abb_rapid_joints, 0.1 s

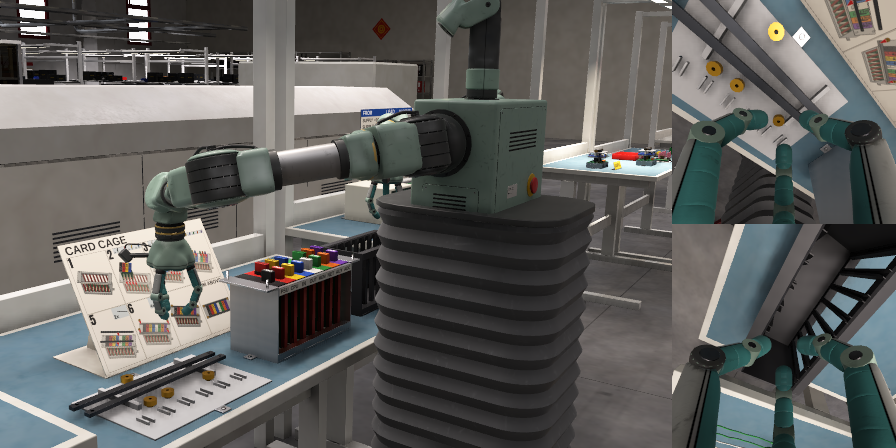R joints 108 63 -120 102 -111 89 -169, 466 -389 250, 1 1 -100, 100 -1 1, 30, tips 0 -23 147, 20 12 146, -20 11 147. L joints 78 56 -93 87 -123 91 -11, 515 381 155, 1 -1 -100, 96 -28 1, 36, tips 0 26 147, 23 -13 147, -23 -13 147. Torso joints 450. Base. Camera -562 1376 627, 55 -81 -20, -83 -56 2
T_ROB_R: MoveAbsJ [108.4,62.6,-119.9,102.4,-110.6,88.6,-168.6], vmax, fine, tool0;
T_ROB_R: g_MoveTo 30.0;
T_ROB_R: Set_thumb [0.0,-23.0,146.5];
T_ROB_R: Set_index [19.8,11.7,146.1];
T_ROB_R: Set_middle [-20.1,11.3,146.7];
T_ROB_L: MoveAbsJ [77.6,55.6,-92.6,87.0,-123.4,90.8,-11.0], vmax, fine, tool0;
T_ROB_L: g_MoveTo 36.3;
T_ROB_L: Set_thumb [0.0,25.6,146.8];
T_ROB_L: Set_index [22.7,-13.3,146.7];
T_ROB_L: Set_middle [-23.0,-13.3,146.9];
Set_torso [450.0];
Set_base [0.0,0.0,0.0];

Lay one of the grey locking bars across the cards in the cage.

T_ROB_R: g_MoveTo 30.2;
T_ROB_R: Set_index [19.1,11.6,146.3];
T_ROB_R: Set_middle [-20.4,11.4,146.8];
T_ROB_L: MoveAbsJ [71.0,55.2,-90.9,78.5,-122.4,84.3,-7.5], vmax, fine, tool0;
T_ROB_L: g_MoveTo 36.4;
T_ROB_L: Set_thumb [0.0,25.5,146.8];
T_ROB_L: Set_index [23.1,-13.7,147.0];
T_ROB_L: Set_middle [-22.6,-13.4,146.8];
Set_base [-0.2,-0.2,0.0];
